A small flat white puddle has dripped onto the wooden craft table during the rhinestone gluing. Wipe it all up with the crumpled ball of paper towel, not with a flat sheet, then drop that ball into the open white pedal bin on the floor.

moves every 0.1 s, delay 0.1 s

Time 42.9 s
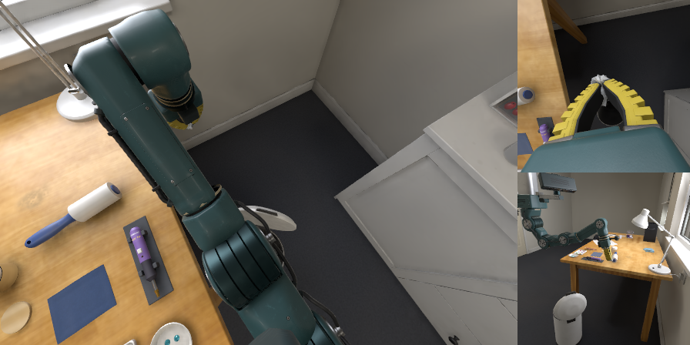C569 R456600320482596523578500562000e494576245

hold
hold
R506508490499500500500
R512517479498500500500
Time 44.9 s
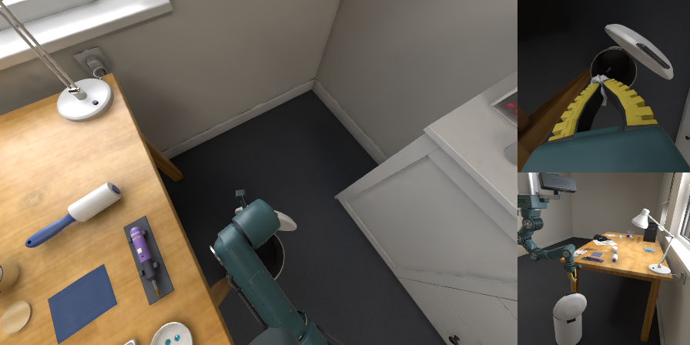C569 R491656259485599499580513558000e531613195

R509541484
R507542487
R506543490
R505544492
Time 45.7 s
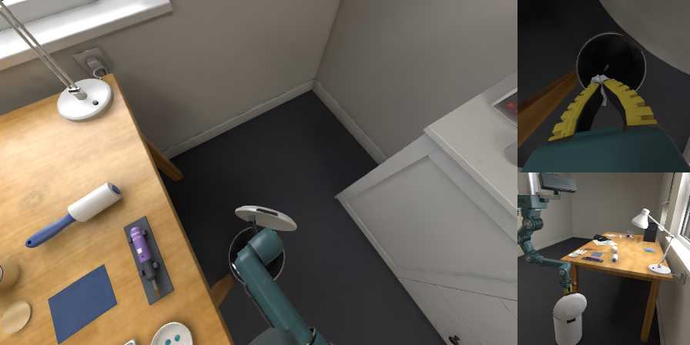C569 R497693249485599498580513558000e539618186

R504544494
R504543494
R503537496
R502529497
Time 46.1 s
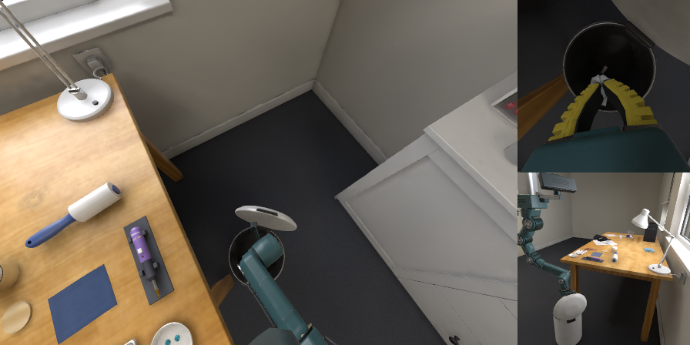C569 R498712247485599498580513558000e537622187

R501516498
hold
hold
hold
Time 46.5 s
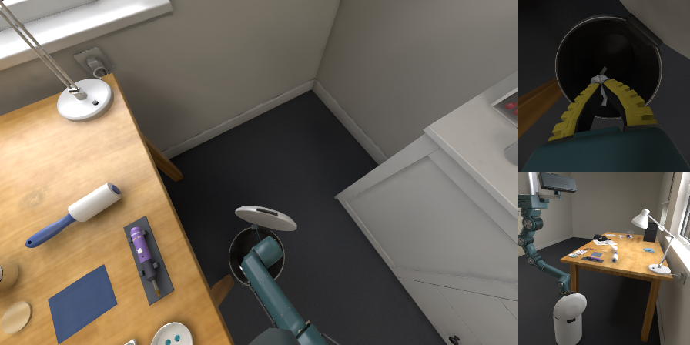C569 R499718246485599498580513558000e536624188

R500500500500500500537
hold
hold
hold
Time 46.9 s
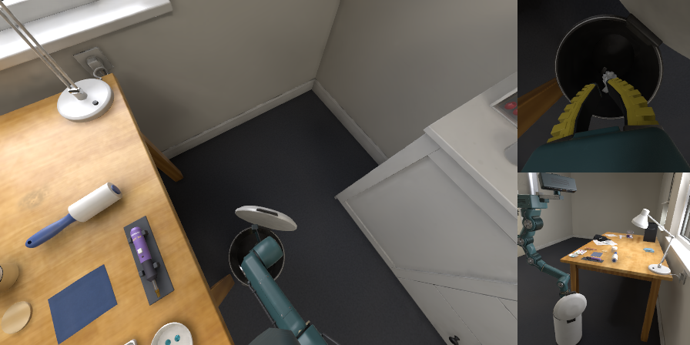C569 R499717246485599498580513558020e536624188

hold
hold
R500498500500500500515
R500487500
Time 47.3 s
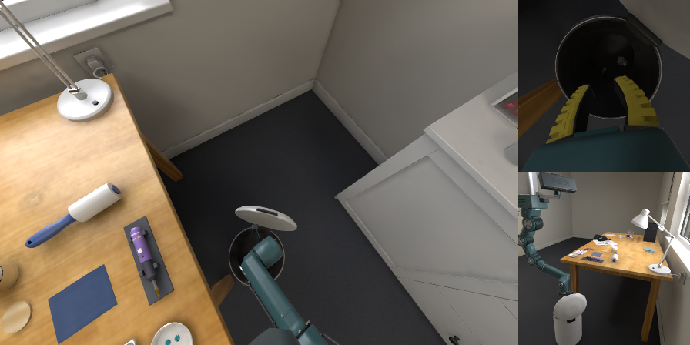C569 R499717246485599498580513558038e536624188

R501473500500500500539
R501460500
R501454500500500500528
R500459501
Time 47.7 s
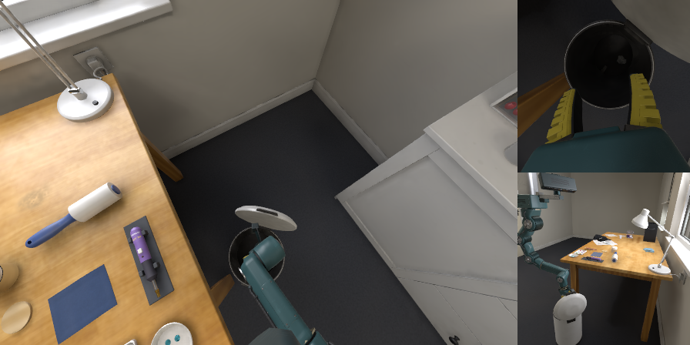C569 R499704246485599499580513558084e539621185

R500470500
R500484500
hold
hold
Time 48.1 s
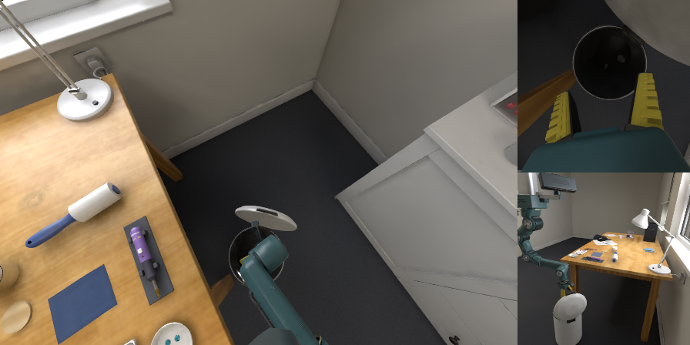C569 R499694246485599499580513558092e542618182

hold
hold
hold
hold
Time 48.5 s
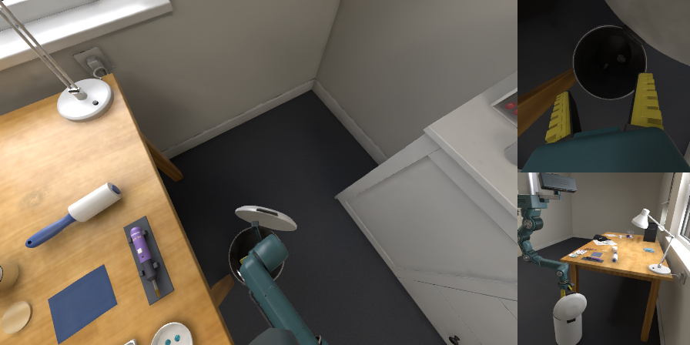C569 R499694246485599499580513558092e541618182

hold
hold
hold
hold
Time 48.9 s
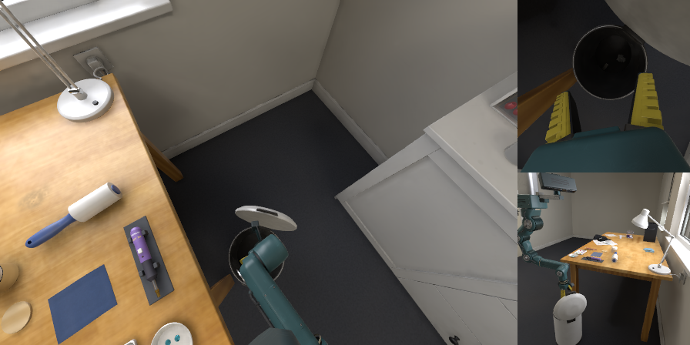C569 R499694246485599499580513558092e541618182

hold
hold
hold
hold
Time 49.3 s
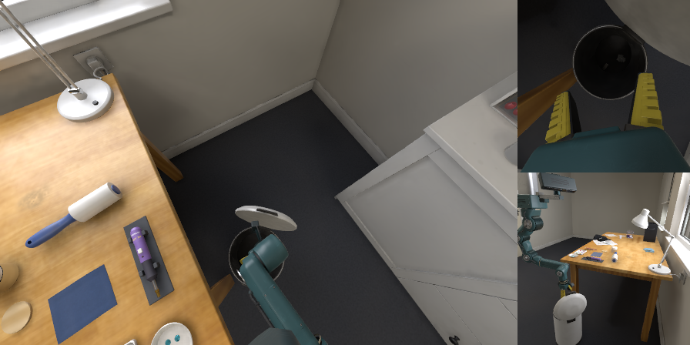C569 R499694246485599499580513558092e541618182

hold
hold
hold
hold
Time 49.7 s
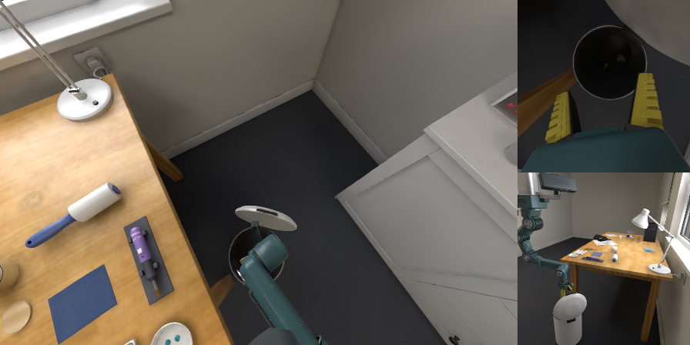C569 R499694246485599499580513558092e541618182

done
